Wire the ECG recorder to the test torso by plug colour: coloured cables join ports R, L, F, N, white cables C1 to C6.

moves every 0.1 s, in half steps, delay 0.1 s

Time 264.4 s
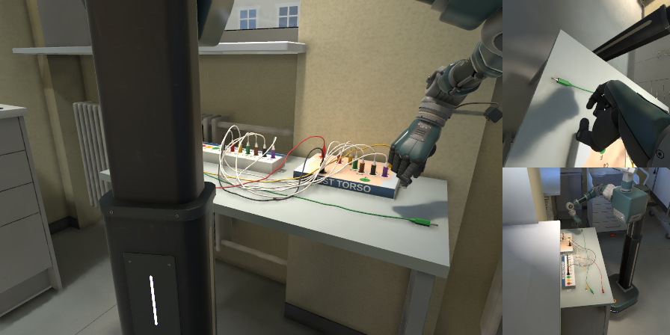C519 R594565418511597520432522430009t518530606i518565608m507543574r490540566l479539559e590478359

R494520452449476471500e525486572
R494528455457480474500
R492536458463482479500
R491540466472486484500
R491540473482492491500
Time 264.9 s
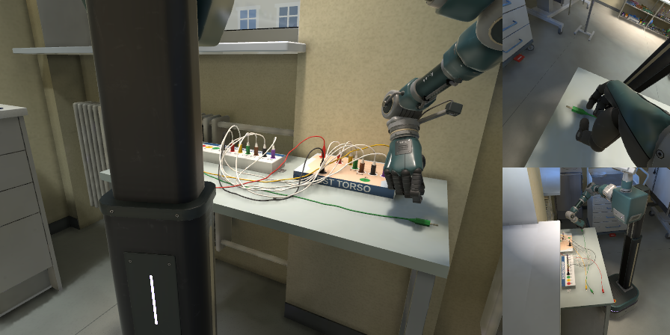C519 R594572406533593486450504413009t518530606i518565608m507543574r490540566l479539559e591483371

R493532482489496494500
R497522488
R495512494498498499500
hold
hold
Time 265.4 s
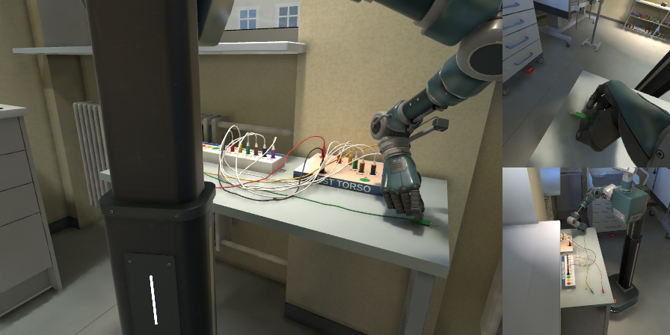C519 R593578402537591480453500412009t518530606i518565608m507543574r490540566l479539559e589489371

hold
R501506498
R501514498
R498520499
R497520500
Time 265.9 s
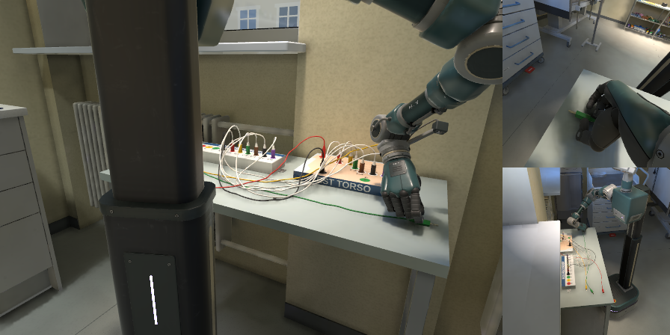C519 R594581402537591480453500412009t518530606i518565608m507543574r490540566l479539559e588491372

R499516502
R497510500
R498504499
hold
hold
hold
